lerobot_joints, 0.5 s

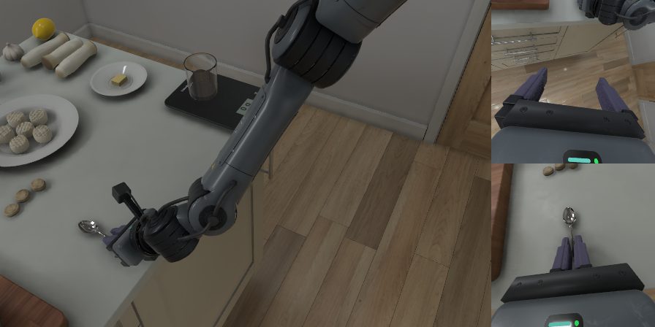R joints 26 27 -78 50 23 -44 -87, 535 -361 919, 63 -44 -65, -57 -82 0, 11. L joints 15 31 -43 107 -60 -32 -120, 371 14 1124, 13 -60 -79, -83 -50 24, 94. Torso joints 756. Base. Camera 308 141 1650, -4 -68 -73, -100 8 -2
{"right_j1.pos": 25.8, "right_j2.pos": 26.8, "right_j3.pos": -77.5, "right_j4.pos": 50.1, "right_j5.pos": 23.0, "right_j6.pos": -44.4, "right_j7.pos": -86.8, "right_grip.pos": 12, "left_j1.pos": 15.4, "left_j2.pos": 30.8, "left_j3.pos": -42.8, "left_j4.pos": 107.4, "left_j5.pos": -59.7, "left_j6.pos": -31.8, "left_j7.pos": -119.7, "left_grip.pos": 100, "t1.pos": 756.4, "forward.pos": 0.0, "left.pos": 0.0, "turn_left.pos": 0.0}

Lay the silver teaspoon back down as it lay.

{"right_j1.pos": 25.7, "right_j2.pos": 26.8, "right_j3.pos": -77.5, "right_j4.pos": 50.2, "right_j5.pos": 23.0, "right_j6.pos": -44.4, "right_j7.pos": -86.8, "right_grip.pos": 30, "left_j1.pos": 15.4, "left_j2.pos": 30.7, "left_j3.pos": -42.8, "left_j4.pos": 107.4, "left_j5.pos": -59.6, "left_j6.pos": -31.8, "left_j7.pos": -119.7, "left_grip.pos": 100, "t1.pos": 756.4, "forward.pos": 0.0, "left.pos": 0.0, "turn_left.pos": 0.0}
